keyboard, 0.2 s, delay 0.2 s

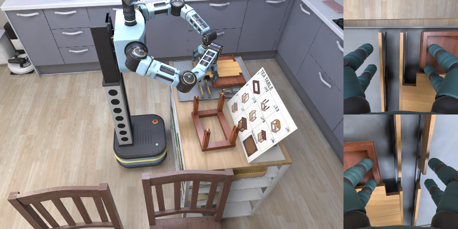R 220 1018 1196, -13 99 -2, -99 -13 -9, 80, tips 19 -49 131, 19 48 131, -19 48 131, -19 -49 131. L 197 1014 1411, -15 94 30, 99 13 11, 80, tips 19 48 131, 19 -48 131, -19 -48 131, -19 47 131. Base. Camera 1076, 0 75 66, 100 0 0

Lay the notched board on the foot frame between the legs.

R> x2 thumb 0 1 0 index 0 -4 0 middle 0 -4 0 ring 0 3 0
